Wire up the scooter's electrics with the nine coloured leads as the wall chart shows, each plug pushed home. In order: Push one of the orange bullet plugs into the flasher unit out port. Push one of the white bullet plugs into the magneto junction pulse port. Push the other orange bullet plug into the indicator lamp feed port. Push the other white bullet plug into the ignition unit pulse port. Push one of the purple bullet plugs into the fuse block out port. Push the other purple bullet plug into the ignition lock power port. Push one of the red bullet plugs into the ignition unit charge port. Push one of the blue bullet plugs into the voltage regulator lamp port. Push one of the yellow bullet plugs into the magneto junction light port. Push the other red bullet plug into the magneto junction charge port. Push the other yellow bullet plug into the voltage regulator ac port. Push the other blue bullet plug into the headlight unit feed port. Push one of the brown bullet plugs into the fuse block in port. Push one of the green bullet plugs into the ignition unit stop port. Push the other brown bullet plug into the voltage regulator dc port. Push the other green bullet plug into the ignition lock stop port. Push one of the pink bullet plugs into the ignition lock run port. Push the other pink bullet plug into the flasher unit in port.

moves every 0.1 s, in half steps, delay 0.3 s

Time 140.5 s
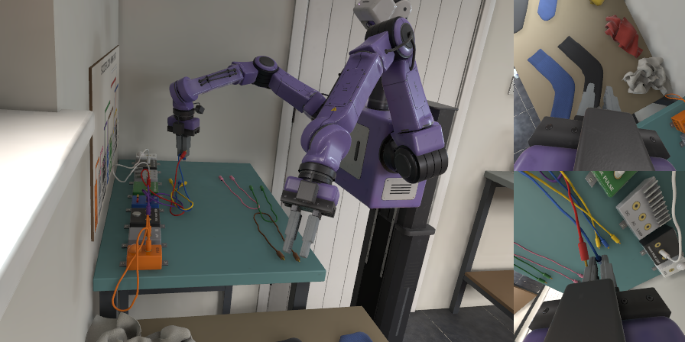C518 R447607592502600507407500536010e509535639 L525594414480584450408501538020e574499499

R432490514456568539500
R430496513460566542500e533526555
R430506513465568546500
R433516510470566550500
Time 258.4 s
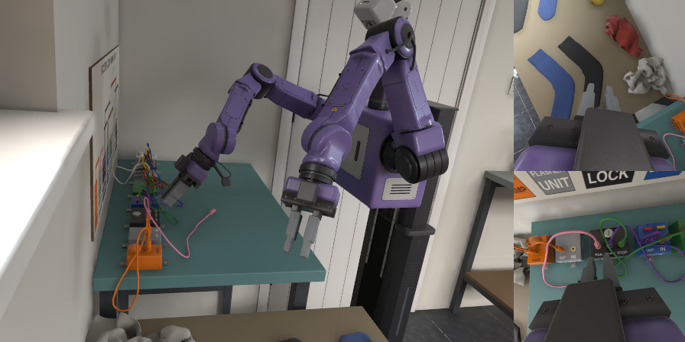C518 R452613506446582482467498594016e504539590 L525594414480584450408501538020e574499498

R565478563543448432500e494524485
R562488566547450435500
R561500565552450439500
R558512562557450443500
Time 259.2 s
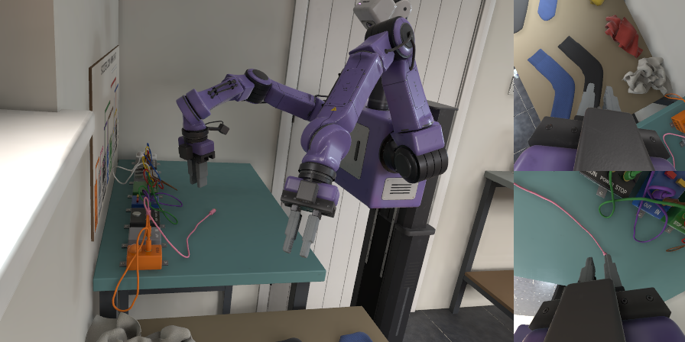C518 R471607525514598516424500565020e502544592 L525594414480584449408501538020e574499499

R524566537561456470500
R516562528545466480500
R509552520e529544451
R506534512
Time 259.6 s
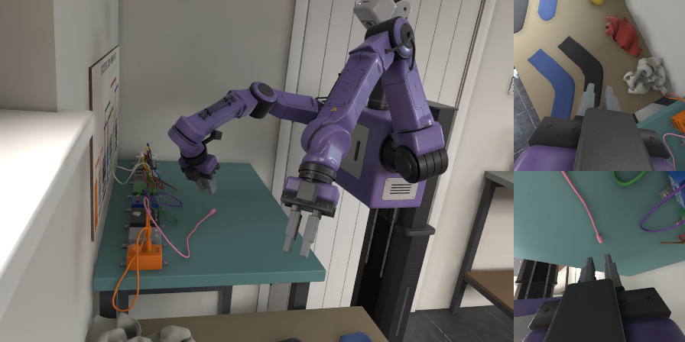C518 R477615533527581553410502544020e506552575 L525594414480584449408501538020e574499499

R502518507506496499500
hold
hold
hold
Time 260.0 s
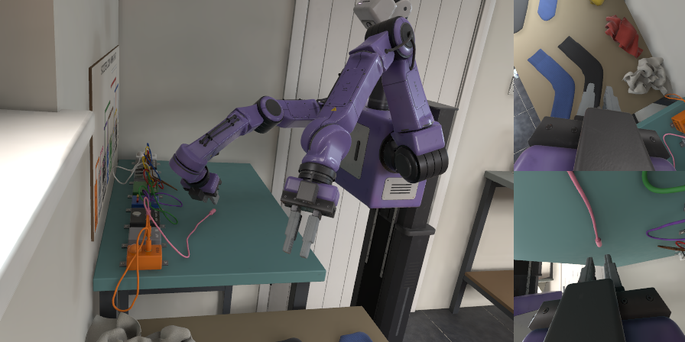C518 R479622536525570567406502533020e511561565 L525594414480584449408501538020e574499499

hold
R501516511499500502500
R505530519498500506500
R505544522
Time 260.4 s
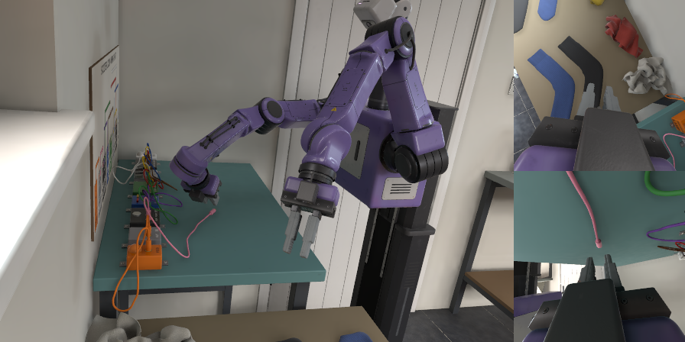C518 R479623536525569568406502533020e512561564 L525594414480584450408501538020e574499498

R505548519
R503544513
R502534507497500500500
R500522503
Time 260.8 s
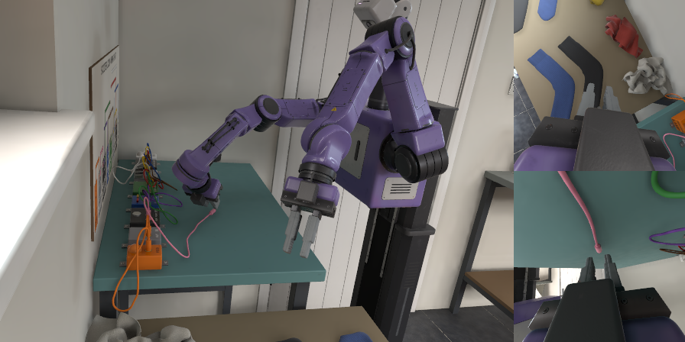C518 R479627539523570567406500533020e510560567 L525594414480584450408501538020e574499498

hold
R500504503500500500500
hold
hold
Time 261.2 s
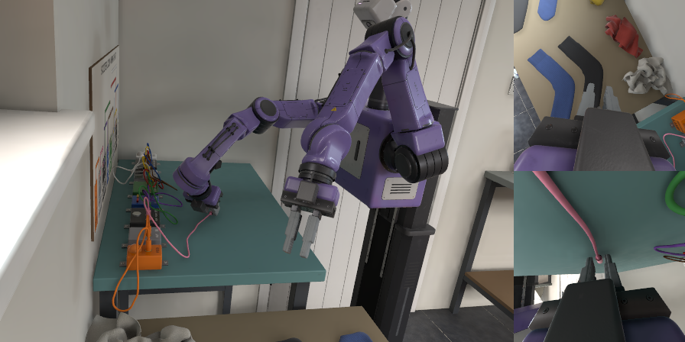C518 R480632540523571567406500533020e509562569 L525594414480584450408501538020e574499498

R500500500
hold
hold
R500500500500500500480
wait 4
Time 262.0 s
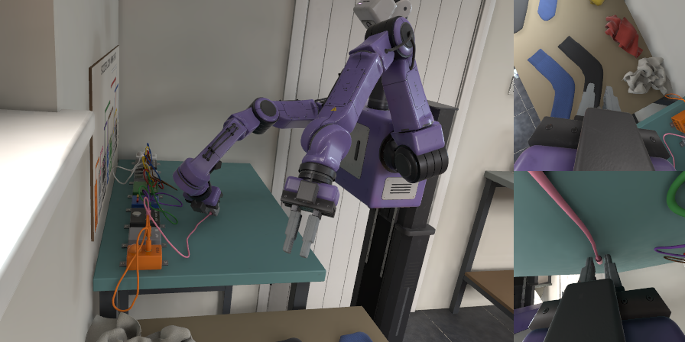C518 R480633540523571567406500533011e509563569 L525594414480584449408501538020e574499498

hold
R500476500499500502500
R500452500495504503500e489458520
R496420492480514509500e478426546
R492402481465526515500e475408572
R481398464448536522500
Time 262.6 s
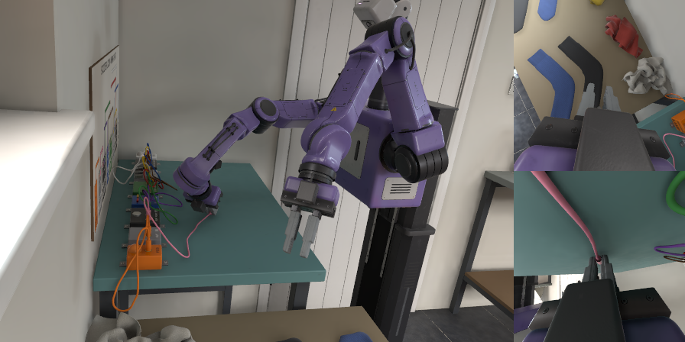C518 R480632540523571567406500533010e509562569 L525594414480584450408501538020e574499498

R472404446439544530500
R461420427434548537500
R453434413435548542500
R446450402438548548500
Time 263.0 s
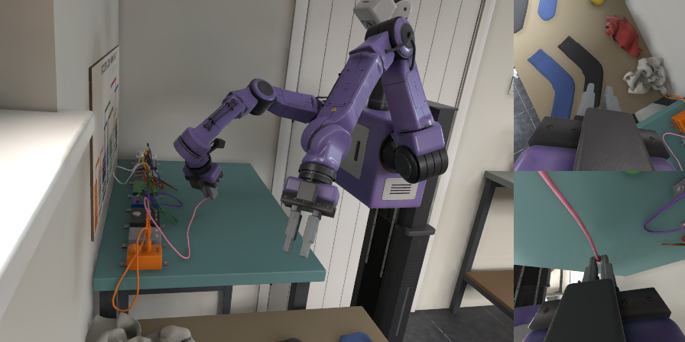C518 R478618537524584550411499545010e505550578 L525594414480584450408501538020e574499499

R440460397440548552500e502464535
R438470393443548557500e506468521
R435476390446548560500e512470504
R433482389451548563500e521470481
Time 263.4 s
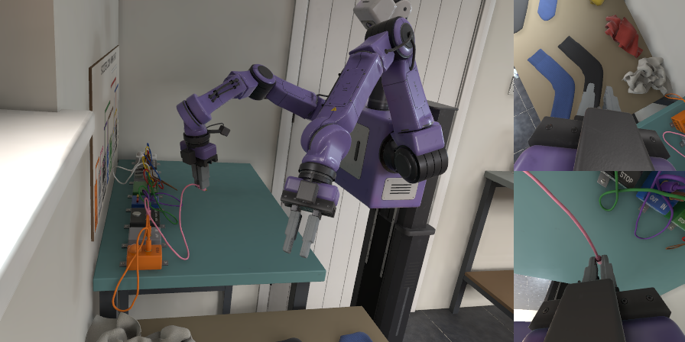C518 R471608524511598514426499567010e504540588 L525594414480584450408501538020e574499499

R433488389454548566500e531470456
R430500389459548570500e542480426
R431512392465548572500e554496399
R435534406473542565500
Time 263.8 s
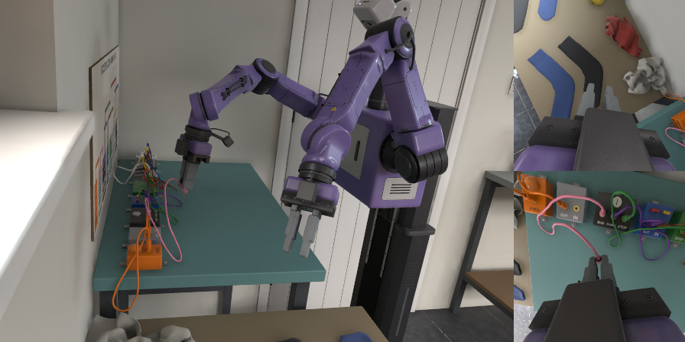C518 R461604508480597489446499584010e506535589 L525594414480584449408501538020e574499499

R444548423477534556500e544546392
R459560446486522540500e526560426
R474560469490512525500e501564457
R484552485e491554482
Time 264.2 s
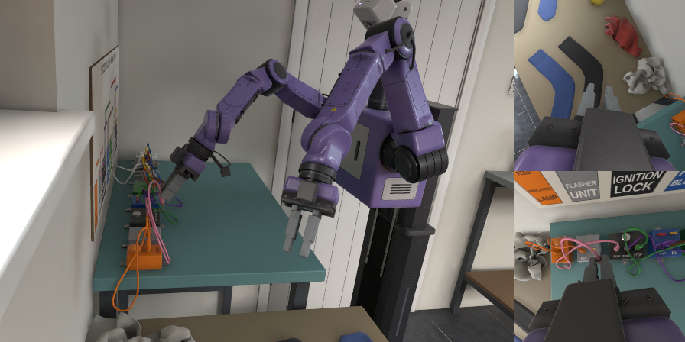C518 R450607492444581483470499595010e512534576 L525594414480584449408501538020e574499499

R491540495498502506500e489540494
Re493524497
R498512499
hold
